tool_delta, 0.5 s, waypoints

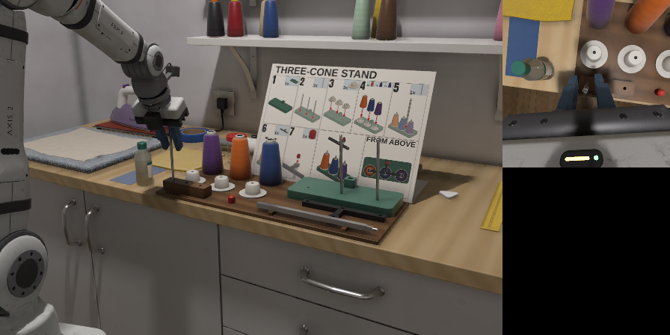R -189 300 1115, 15 90 41, 94 0 -33, 24. Camera 421, 0 31 95, 100 1 0

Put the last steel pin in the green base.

R500500500500500500476
